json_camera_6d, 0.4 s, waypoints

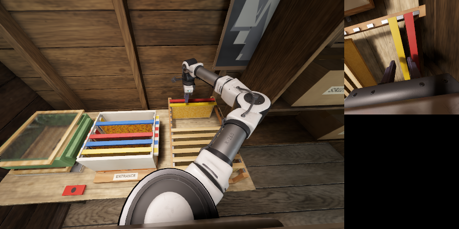R 92 -106 764, 0 66 76, -5 -75 65, 32. Base. Camera 731, 0 -66 -76
{"arm": {"position": [0.092, -0.106, 0.764], "rotation": [-0.999, 0.037, -0.033, -0.050, -0.755, 0.654], "gripper": 0.032}, "base": [0.000, 0.000, 0.000]}

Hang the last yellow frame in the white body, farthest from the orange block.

{"arm": {"position": [0.146, -0.083, 0.794], "rotation": [-0.999, 0.030, -0.026, -0.040, -0.752, 0.657], "gripper": 0.032}, "base": [0.000, 0.000, 0.000]}
